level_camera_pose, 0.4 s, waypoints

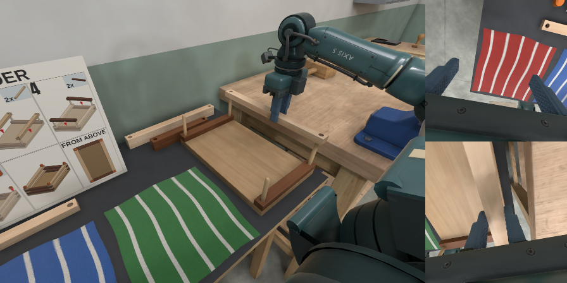R 180 294 496, 1 100 -1, 78 0 63, 25. L -618 214 -62, 0 100 0, 78 0 63, 110. Base. Head -39 38. Camera 424, 0 61 79, 100 0 0
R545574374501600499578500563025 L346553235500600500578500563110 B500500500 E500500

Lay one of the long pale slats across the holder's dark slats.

R545575374501600500578499563017
